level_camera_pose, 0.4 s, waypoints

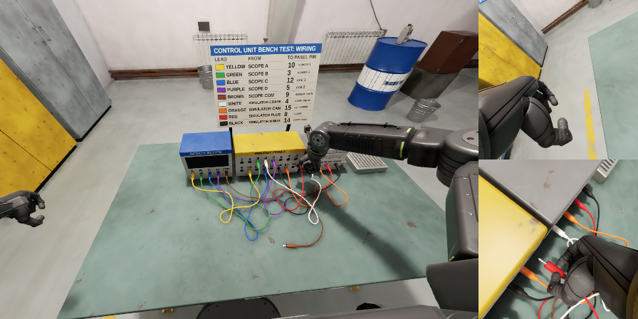R 244 522 449, -58 81 6, 81 57 8, 0, tips 15 29 90, 16 47 91, 6 37 53, -8 36 47, -18 35 43. L -515 419 202, 4 100 3, 57 0 -82, 14, tips 14 -21 91, 14 -58 91, 5 -36 62, -9 -34 56, -18 -33 50. Base. Head -5 46. Camera 606, 0 72 69, 100 0 0
R561631362442581506581557508000t500500500i500500500m500500500r500500500l500500500 L371605300504600503557500418014t500500500i500500500m500500500r500500500l500500500 B500500500 E500500

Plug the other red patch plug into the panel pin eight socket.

R561631366442581507582557508000t502520488i505479482 E501500
